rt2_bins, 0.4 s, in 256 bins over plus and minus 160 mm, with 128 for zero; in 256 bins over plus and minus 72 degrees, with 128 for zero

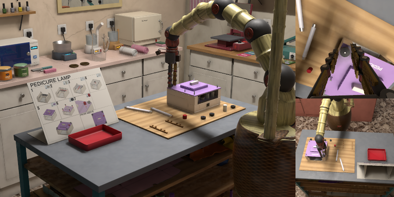R 743 -192 142, 1 0 -100, 34 -94 1, 35. Base. Camera -692 1731 844, 61 -73 -31, -77 -64 0

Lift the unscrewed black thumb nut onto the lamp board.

0 128 128 128 128 128 126 220 128 128 128
